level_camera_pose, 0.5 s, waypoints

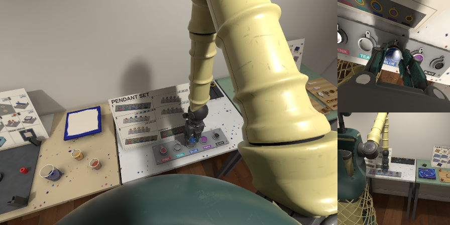R 124 752 427, -1 100 -1, 96 1 29, 40. Base. Head -16 51. Camera 1638, 0 78 63, 100 0 0
R531688357499600499596501529040 B500500500 E500500

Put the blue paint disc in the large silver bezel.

R531691356500600499596501529035 E496499
